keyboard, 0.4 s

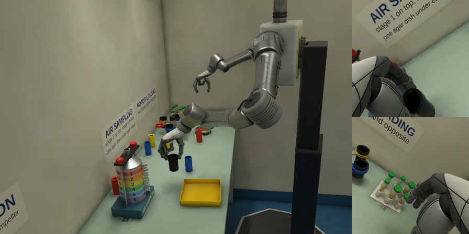R 147 537 2025, 1 100 0, -95 1 30, 64, tips 12 11 134, 26 91 136, 7 91 136, -11 43 71. L -61 614 1205, 0 100 -1, 99 0 -14, 42, tips 14 -21 134, 26 -79 135, 7 -80 136, -12 -47 60. Base. Camera 1589, -3 33 94, 100 8 0

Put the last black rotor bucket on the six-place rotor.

R> x1 L> a16 r8 w94 e4 x15
